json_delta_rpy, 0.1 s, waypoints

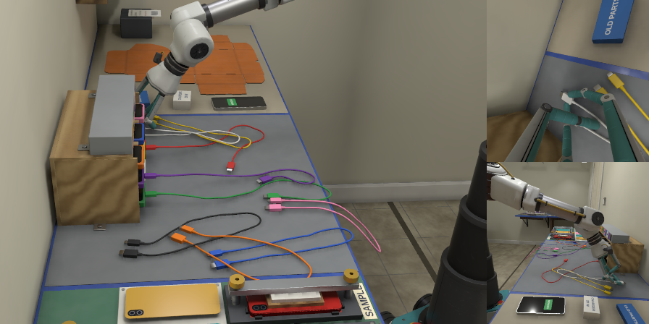R 677 -618 866, 48 -32 -82, -68 45 -58, 39, tips 0 53 155, 11 0 198, -13 5 199. Base. Camera 1139 751 1596, -44 -74 -50, -87 48 5

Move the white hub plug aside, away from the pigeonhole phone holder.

{"arm": {"position": {"x": -0.1, "y": -0.1, "z": 0.0}, "rotation": {"roll": 0.2, "pitch": -0.4, "yaw": 0.3}, "grip": 0.30, "thumb": {"thumb_x": 0.0, "thumb_y": 0.4, "thumb_z": -0.1}, "index": {"index_x": 12.4, "index_y": 7.3, "index_z": -0.5}, "middle": {"middle_x": -4.6, "middle_y": 2.6, "middle_z": 0.0}}, "base": {"forward": -0.2, "left": -0.6, "turn_left": 0.0}}
